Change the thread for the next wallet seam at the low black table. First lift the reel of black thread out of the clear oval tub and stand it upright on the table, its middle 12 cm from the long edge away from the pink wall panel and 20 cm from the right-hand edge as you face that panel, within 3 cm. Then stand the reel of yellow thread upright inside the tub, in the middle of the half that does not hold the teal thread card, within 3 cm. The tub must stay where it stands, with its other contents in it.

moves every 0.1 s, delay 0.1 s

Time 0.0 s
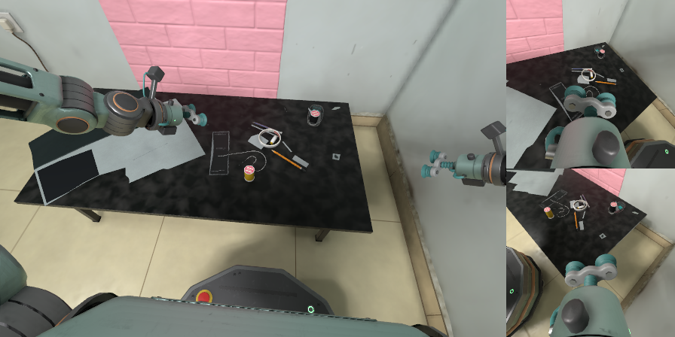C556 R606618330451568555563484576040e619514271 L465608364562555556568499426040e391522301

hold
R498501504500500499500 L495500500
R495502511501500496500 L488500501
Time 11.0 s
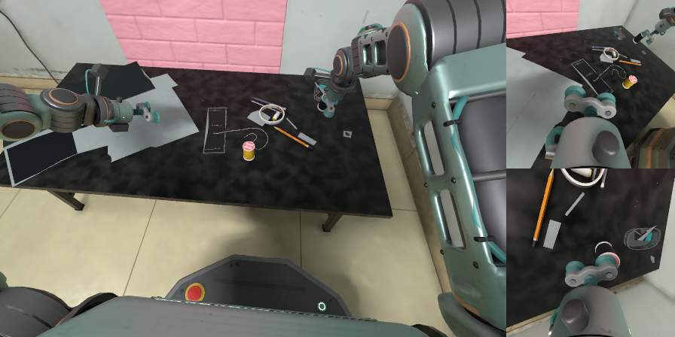C556 R560628389501597526502474597000e551531311 L435608367562555556568499426040e375527287

R488502446483500500500e496478486
R488502446483500500500e502478486
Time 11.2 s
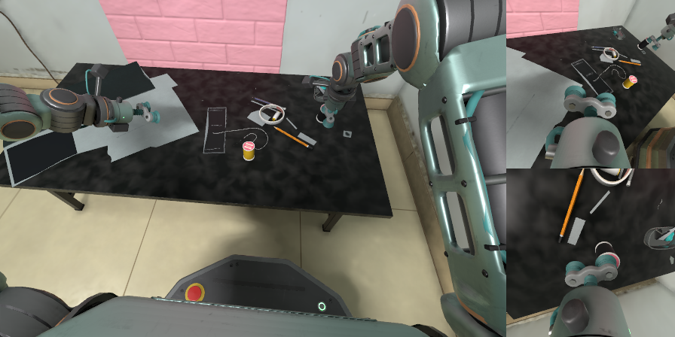C556 R557628378500599517502483599000e548526308 L435608367562555556568499426040e375527287

R488502446484500500500e504479486
R488503447485500501500e506481487
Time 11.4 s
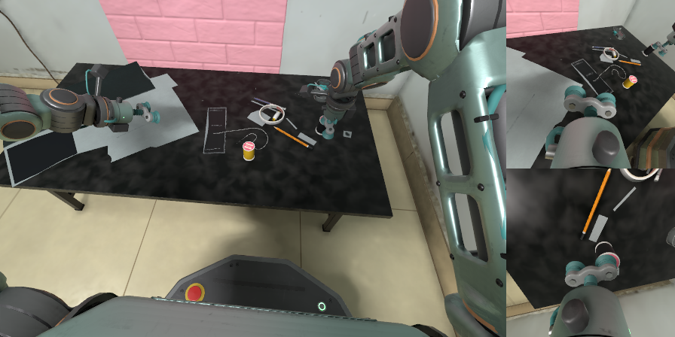C556 R555628367500600508502492600000e548521305 L435608367562555556568499426040e375527287

R489505450487500501500e503485489
R490509454489500500500e505489492
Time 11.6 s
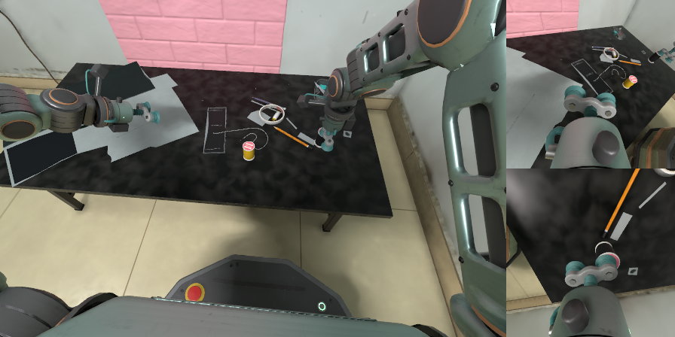C556 R552629356500600500502500600000e549517302 L435608367562555556568499426040e375527287

R492514464e507495497
R494517474e506501502
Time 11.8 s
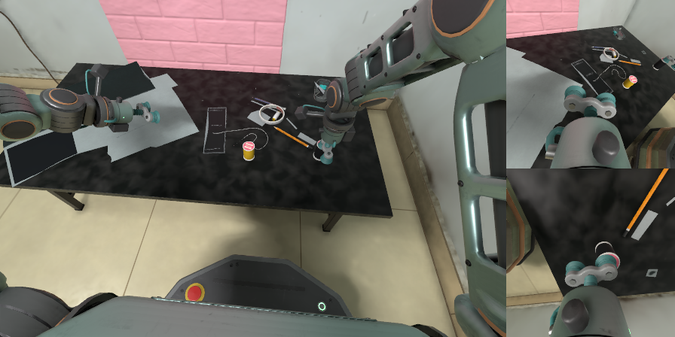C556 R549631344500600494502506600000e550514300 L435608367562555556568499426040e375526287

R496516486
R498513493
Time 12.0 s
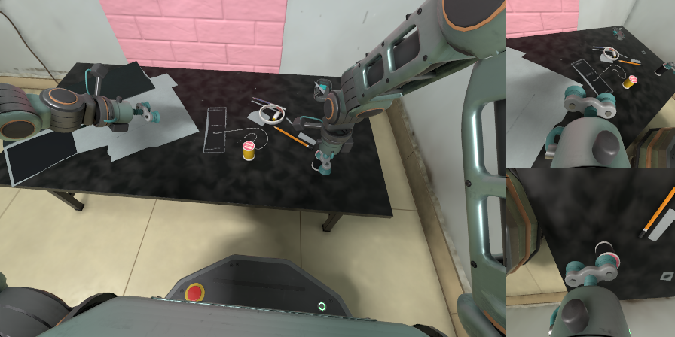C556 R549633341500600493502507600000e550514300 L435608367562555556568499426040e375526287

hold
hold
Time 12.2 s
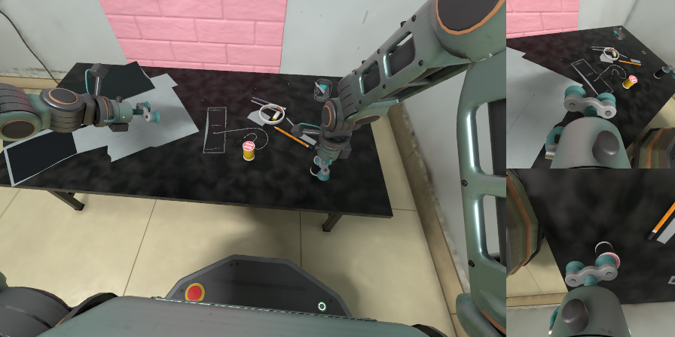C556 R548636339500600493502507600000e550516301 L435608367562555556568499426040e375526287

hold
hold
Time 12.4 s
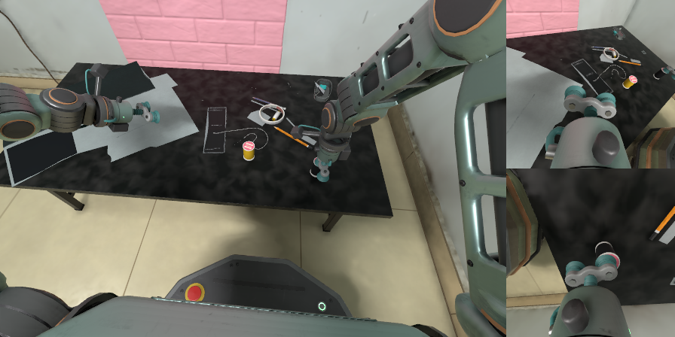C556 R548637339500600493502507600000e550516301 L435608367562555556568499426040e375526287

R500501500
R500503500
R500505500
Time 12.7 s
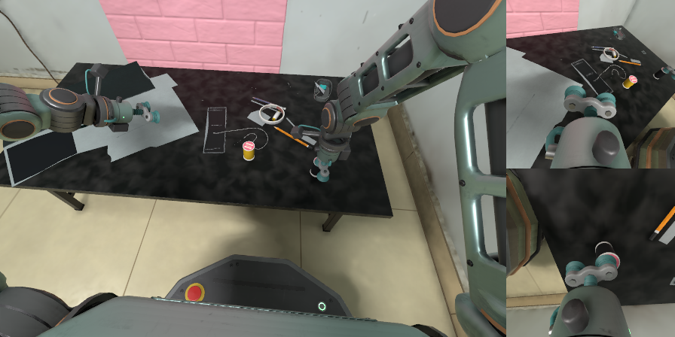C556 R548637339500600493502507600000e550516301 L435608367562555556568499426040e375526287

R500506500
R500506500
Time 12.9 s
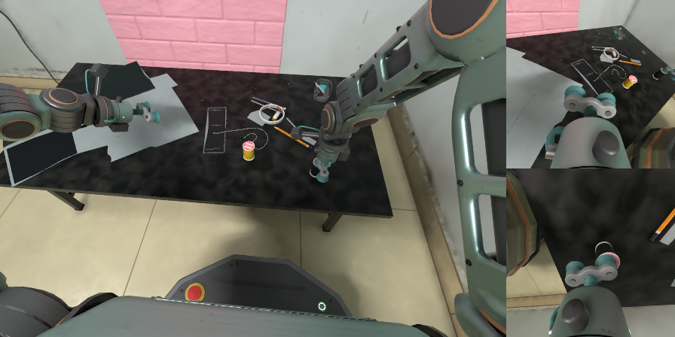C556 R548638339500600493502507600000e550517302 L435608367562555556568499426040e375526287

R500506499
R500500499
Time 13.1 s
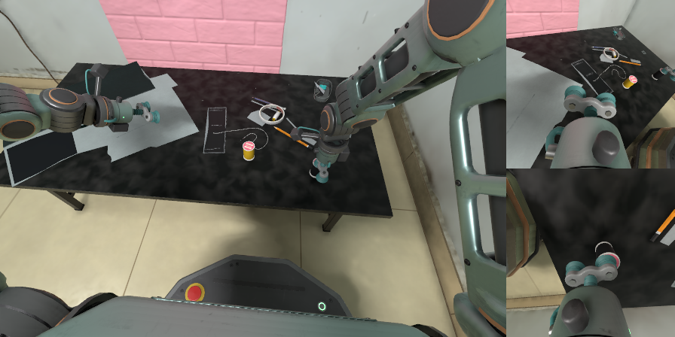C556 R548639339500600494502506600000e550517303 L435608367562555556568499426040e375526287

R500499500
hold
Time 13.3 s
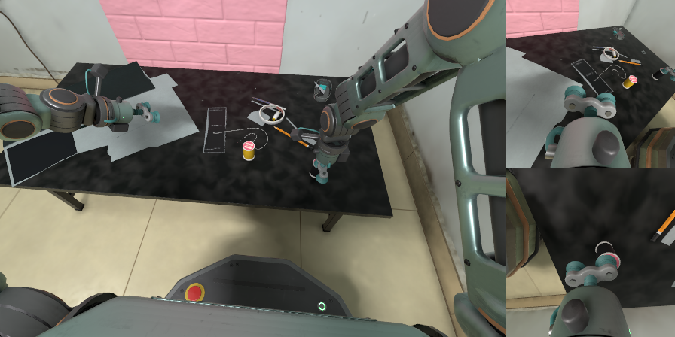C556 R548638339500600493502507600000e550517302 L435608367562555556568499426040e375526287

hold
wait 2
R500500499500500500530
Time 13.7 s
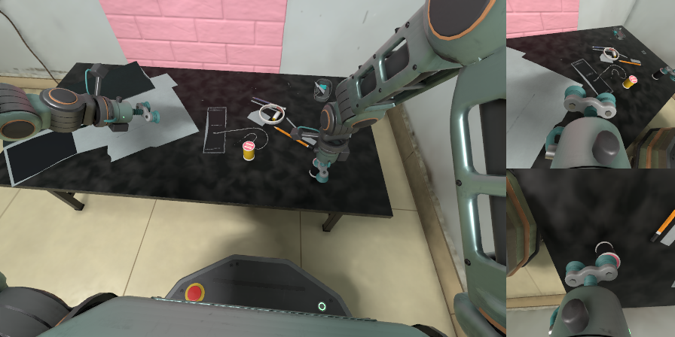C556 R548638339500600493502507600000e550517302 L435608367562555556568499426040e375526287

hold
hold
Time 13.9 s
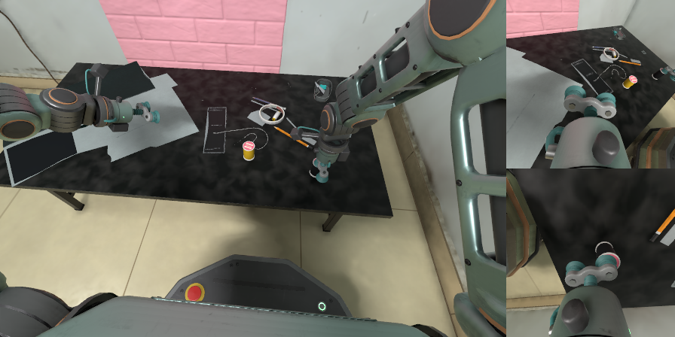C556 R548638339500600495502505600000e550517302 L435608367562555556568499426040e375526287

hold
hold
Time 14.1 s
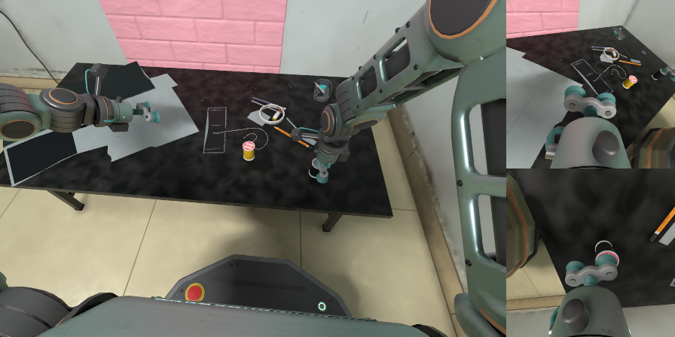C556 R548638339500600494502506600040e550517302 L435608367562555556568499426040e375526287

hold
hold
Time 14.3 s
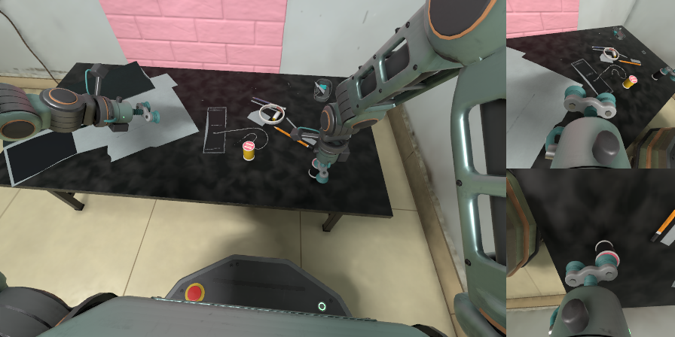C556 R548638339500600493502507600040e550517302 L435608367562555556568499426040e375526287

hold
R499491500
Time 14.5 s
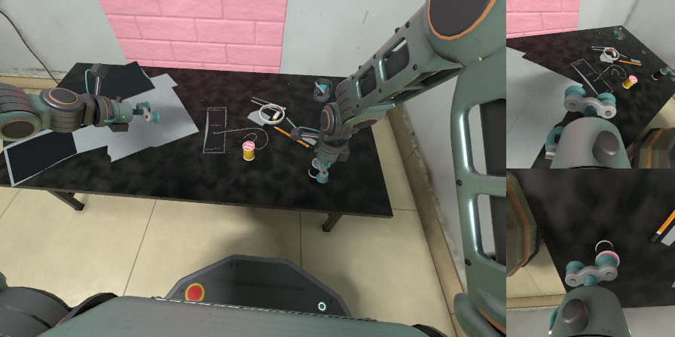C556 R548638339500600493502507600040e550517302 L435608367562555556568499426040e375526287

R496482501
R484477506
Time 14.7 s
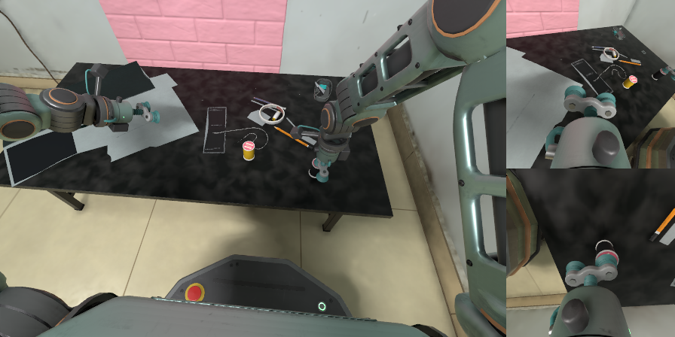C556 R548636339500600493502507600040e550516302 L435608367562555556568499426040e375526287

R469478511501500500500e493492492
R456485515502499500500e491499497
